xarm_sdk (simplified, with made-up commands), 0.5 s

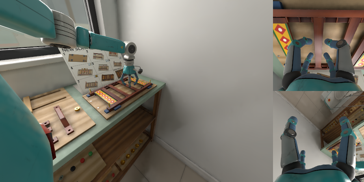R 445 -61 394, 0 0 -100, 0 100 0, 126, tips 0 -73 123, 72 0 123, 0 72 123, -72 0 123. L 517 454 52, -1 0 -100, -70 -72 0, 48, tips 0 30 124, 31 0 123, 0 -31 123, -31 0 123. Base. Head 42 32. Camera 143 60 331, 63 57 -53, 67 -74 0
right.set_servo_cartesian([444.7, -61.2, 394.0, 180.0, -0.1, 180.0])
right.set_gripper_position(850)
right.move_thumb(0.0, -72.6, 123.2)
right.move_index(72.4, 0.0, 123.3)
right.move_middle(0.0, 72.4, 123.3)
right.move_ring(-72.4, 0.0, 123.3)
left.set_servo_cartesian([516.5, 454.4, 51.8, 179.9, 0.4, -44.3])
left.set_gripper_position(321)
left.move_thumb(0.0, 30.3, 123.5)
left.move_index(30.7, 0.0, 123.2)
left.move_middle(0.0, -30.7, 123.1)
left.move_ring(-30.6, 0.0, 122.9)
base.move(0.0, 0.0, 0.0)
head.move(41.9, 31.9)

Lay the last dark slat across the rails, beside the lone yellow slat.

right.set_servo_cartesian([444.3, -61.1, 394.1, 180.0, 0.0, 180.0])
left.set_servo_cartesian([482.3, 514.4, 86.7, 179.9, 0.4, -44.3])
left.set_gripper_position(320)
left.move_thumb(0.0, 30.2, 123.0)
left.move_index(30.9, 0.0, 123.1)
left.move_middle(0.0, -30.5, 123.1)
left.move_ring(-31.0, 0.0, 123.2)
base.move(0.1, 0.0, 0.0)
